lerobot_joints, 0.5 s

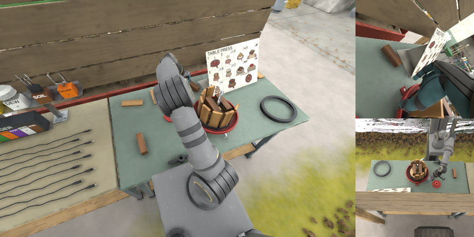R joints -22 42 -35 81 -16 50 70, 574 -116 194, -8 -4 -100, 42 -91 1, 34, tips 13 7 105, 13 71 105, 5 37 61. Torso joints 586. Base. Camera 7 134 748, 54 -20 -82, -34 -94 0
{"j1.pos": -22.1, "j2.pos": 42.0, "j3.pos": -35.4, "j4.pos": 80.8, "j5.pos": -16.0, "j6.pos": 49.8, "j7.pos": 69.6, "grip.pos": 43, "thumb_x.pos": 12.8, "thumb_y.pos": 7.0, "thumb_z.pos": 104.6, "index_x.pos": 12.8, "index_y.pos": 71.2, "index_z.pos": 105.3, "middle_x.pos": 5.4, "middle_y.pos": 36.6, "middle_z.pos": 61.5, "t1.pos": 586.4, "forward.pos": 0.0, "left.pos": 0.0, "turn_left.pos": 0.0}

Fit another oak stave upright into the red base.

{"j1.pos": -25.3, "j2.pos": 46.2, "j3.pos": -28.0, "j4.pos": 82.1, "j5.pos": -15.6, "j6.pos": 30.2, "j7.pos": 67.5, "grip.pos": 42, "thumb_x.pos": 13.0, "thumb_y.pos": 7.4, "thumb_z.pos": 104.6, "index_x.pos": 12.8, "index_y.pos": 71.2, "index_z.pos": 105.3, "middle_x.pos": 5.4, "middle_y.pos": 36.6, "middle_z.pos": 61.6, "t1.pos": 586.4, "forward.pos": 0.0, "left.pos": 0.0, "turn_left.pos": 0.0}
